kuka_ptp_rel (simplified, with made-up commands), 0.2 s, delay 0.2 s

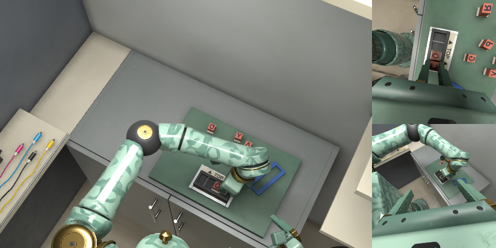R joints 91 32 -23 139 -121 121 -11, 335 -77 391, 30 70 -65, 94 -32 10, 110. L joints 102 14 -100 84 -126 123 122, 486 89 92, -18 27 -95, 98 9 -16, 21. Torso joints 259. Base. Camera 72 -129 1470, 33 28 -90, 59 -81 -4

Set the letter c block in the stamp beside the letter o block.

L: PTP_REL {A1 -0.72, A2 0.03, A3 -0.03, A4 -0.15, A5 -0.25, A6 -0.40, A7 0.61}
L: GRIP(0.0)
